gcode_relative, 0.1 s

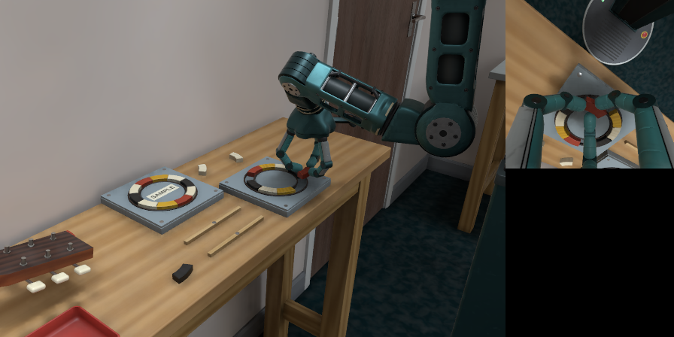R 291 -52 42, 0 -2 -100, -4 100 -2, 18, tips 0 -15 135, 15 9 137, -16 9 137. Base. Camera -85 801 508, 46 -77 -45, -85 -53 3

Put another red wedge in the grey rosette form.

G91 G1 X1.0 Y8.1 Z-0.8 A0.3 B0.1 C0.6 S2.9
